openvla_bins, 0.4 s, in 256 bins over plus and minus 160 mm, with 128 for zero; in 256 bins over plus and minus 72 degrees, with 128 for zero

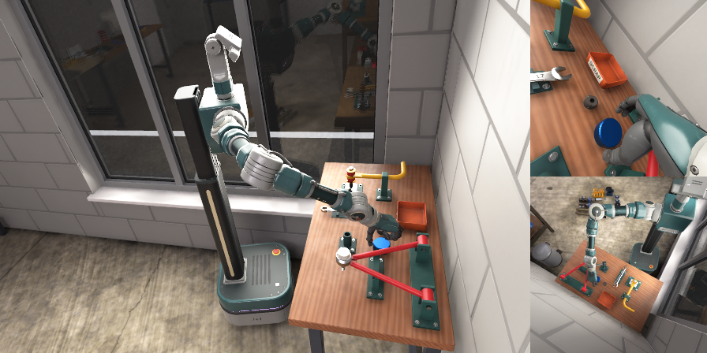R 399 214 1265, 13 81 58, 96 -25 14, 72, tips 15 4 124, 24 90 125, 6 91 126, -10 40 66, -21 39 60. Base. Camera 1010, -14 -80 -58

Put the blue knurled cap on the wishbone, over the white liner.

131 140 137 128 128 128 145 128 132 128 128 120 128 128 121 128 128 128 128 129 128 128 128 128 128
